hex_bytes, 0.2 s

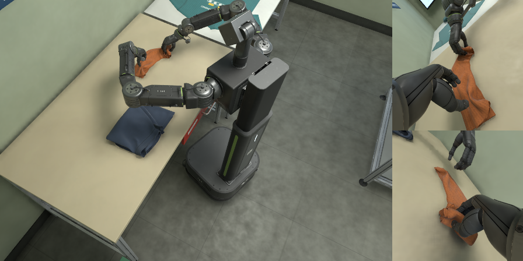R -105 1317 1350, -12 99 -8, -97 -14 -20, 5, tips 14 35 101, 18 52 104, 3 53 103, -10 53 103, -23 55 92. L -247 1261 1207, 0 100 0, -35 0 -94, 39, tips 13 -13 104, 17 -65 105, 4 -65 105, -11 -66 102, -23 -68 92. Base. Camera 2158, 4 86 52, 100 -5 0

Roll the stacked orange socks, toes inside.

80481E7E39967FE815FFF7F679B82F7FF81B80E7FF80F8098007DC8027FF7E4800800800800800800800839800800800800800800800800800800800800800800800800800800
